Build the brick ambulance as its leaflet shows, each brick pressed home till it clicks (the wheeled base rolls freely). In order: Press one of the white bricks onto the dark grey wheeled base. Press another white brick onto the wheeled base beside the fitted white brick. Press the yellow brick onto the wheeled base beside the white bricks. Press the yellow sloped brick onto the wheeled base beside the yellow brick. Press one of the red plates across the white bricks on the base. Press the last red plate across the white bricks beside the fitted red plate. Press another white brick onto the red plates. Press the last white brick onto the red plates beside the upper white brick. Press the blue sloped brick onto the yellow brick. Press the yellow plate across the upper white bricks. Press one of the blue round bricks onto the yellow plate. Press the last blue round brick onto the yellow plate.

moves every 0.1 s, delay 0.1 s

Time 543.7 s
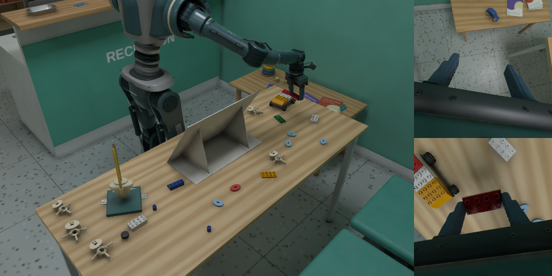C537 R611720638515599508555499417063e551645585 L502664793549585519537499407078e406640763

R493499553500486500500
R494499549500486500500
R495499544500488500500
R496499536500491500500
R497499527500495500500
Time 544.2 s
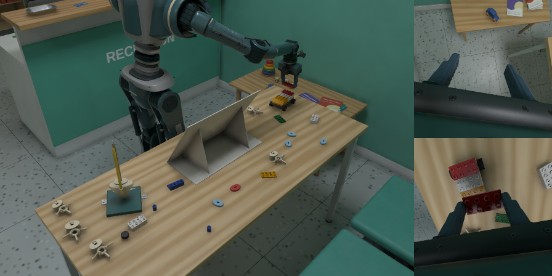C537 R608719665512599511575499434063e553648605 L502664793549585519537499407078e406640763

R498499515500498500500
hold
hold
hold
hold
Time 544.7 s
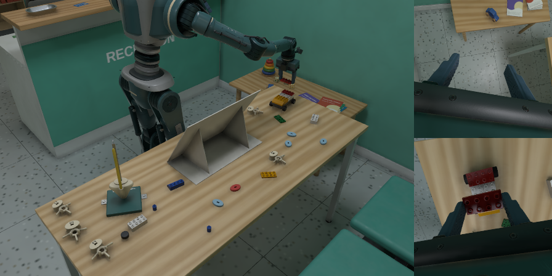C537 R607719670512599512577499436063e553648608 L502664793549585519537499407078e406640763

R500501500 L500501500
R500506500e501504499 L500505500e500505500
R499513500e501512499 L500513500e500513500
R500520500e500519500 L500520500e500519500
R500524500e499522501 L500524500e499522499
R500524501e499522501 L500524500e499522499
